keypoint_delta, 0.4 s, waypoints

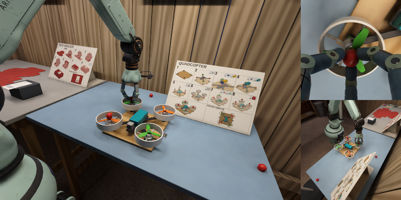R -74 312 646, 1 100 1, -42 1 -91, 19, tips 0 -18 147, 16 9 146, -14 9 147. Base. Camera 406, 3 45 90, 100 -7 0

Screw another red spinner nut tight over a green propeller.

R500500501478500510522500486t500496500i504502500m497502500 B500500500
